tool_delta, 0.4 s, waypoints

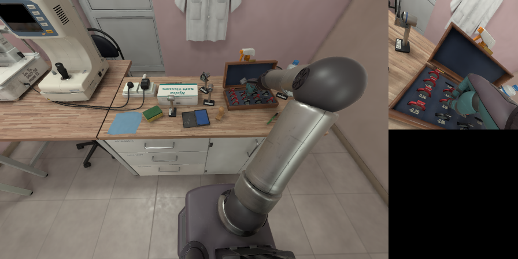R 306 546 635, -1 100 9, 3 -9 100, 0, tips 15 40 125, 17 53 126, 6 43 74, -10 40 66, -21 39 59. Base. Head -3 54. Camera 606, 0 81 58, 100 0 0

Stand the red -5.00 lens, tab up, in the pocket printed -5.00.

R502515455500500500501t501509498i501493498m500500494r500500495l500500497 B500500500
